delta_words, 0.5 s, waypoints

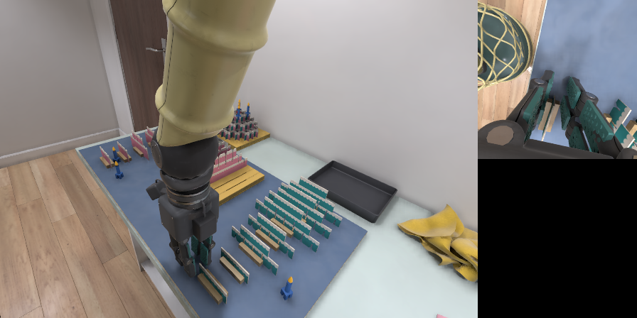R -63 386 271, 0 100 -1, 72 1 69, 22. Camera 1229, 3 53 85, 100 -6 0

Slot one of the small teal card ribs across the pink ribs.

R down 5 tipaway 0 close 22
